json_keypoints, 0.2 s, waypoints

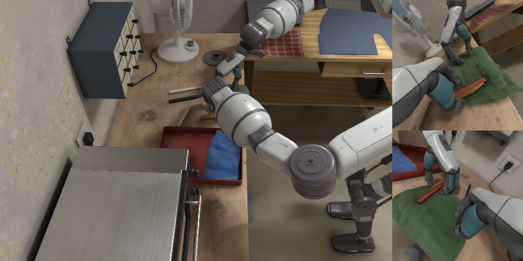R 706 -188 842, -4 12 -99, 94 34 1, 23, tips 21 36 153, 30 80 155, 6 80 154. L 752 -45 842, -1 -3 -100, -23 97 -3, 45, tips 22 -23 154, 30 -89 154, 6 -89 154. Base. Camera 700 984 1855, 9 -67 -74, -100 -9 -4
{"right": {"points": [710.7, -202.4, 960.5, 685.7, -195.3, 841.4, 726.5, -180.4, 841.6], "thumb": [21.2, 36.2, 153.1], "index": [29.9, 80.5, 154.7], "middle": [5.7, 79.7, 154.0]}, "left": {"points": [753.0, -41.9, 961.5, 744.8, -13.6, 840.7, 759.8, -77.1, 842.4], "thumb": [21.8, -23.5, 153.6], "index": [29.9, -89.1, 154.5], "middle": [5.9, -89.2, 154.4]}, "base": [0.0, 0.0, 0.000]}

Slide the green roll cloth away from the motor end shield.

{"right": {"points": [711.9, -200.4, 958.6, 686.2, -193.5, 839.5, 728.0, -178.2, 839.7], "thumb": [21.3, 35.8, 153.9], "index": [29.9, 80.6, 154.7], "middle": [5.6, 81.1, 154.5]}, "left": {"points": [754.6, -38.8, 957.4, 745.9, -8.2, 836.4, 762.1, -76.9, 838.5], "thumb": [20.3, -18.0, 154.0], "index": [29.9, -89.2, 154.5], "middle": [5.9, -89.2, 154.5]}, "base": [-0.1, 0.0, 0.000]}
